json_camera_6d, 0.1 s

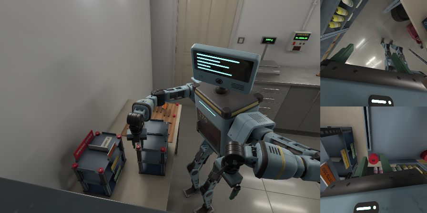R -131 238 1002, 0 82 58, 100 -3 4, 36. L 279 347 746, 0 82 57, -37 -53 76, 110. Base. Camera 1032, 0 -82 -58
{"right": {"position": [-0.131, 0.238, 1.002], "rotation": [-0.054, -0.577, 0.815, 0.999, -0.034, 0.042], "gripper": 0.036}, "left": {"position": [0.279, 0.347, 0.746], "rotation": [-0.929, 0.215, -0.301, -0.370, -0.532, 0.761], "gripper": 0.110}, "base": [0.000, 0.000, 0.000]}

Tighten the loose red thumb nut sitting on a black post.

{"right": {"position": [-0.131, 0.239, 1.003], "rotation": [-0.053, -0.575, 0.816, 0.999, -0.032, 0.041], "gripper": 0.038}, "left": {"position": [0.279, 0.347, 0.746], "rotation": [-0.929, 0.215, -0.301, -0.370, -0.532, 0.761], "gripper": 0.110}, "base": [0.000, 0.000, 0.000]}
